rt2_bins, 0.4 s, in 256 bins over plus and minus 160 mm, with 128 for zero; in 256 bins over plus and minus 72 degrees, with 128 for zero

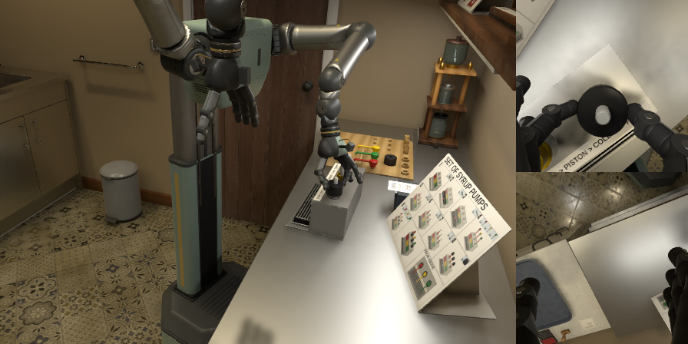R 449 -500 1320, 0 0 -100, 0 100 0, 126, tips 0 -75 145, 23 74 147, 0 74 147, -23 74 147. L 524 -57 1028, 29 -16 -94, -48 -88 0, 46, tips 0 33 145, 23 -78 145, 0 -30 146, -23 -78 145. Base. Camera 974 -1141 1626, -51 74 -44, 82 58 3

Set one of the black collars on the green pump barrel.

0 128 128 128 128 128 128 0 128 128 128 128 128 128 128 128 128 128 128 128 128 129 129 128 128 128 158 128 140 130 128 128 128 128 111 132 128 128 128 128 128 128
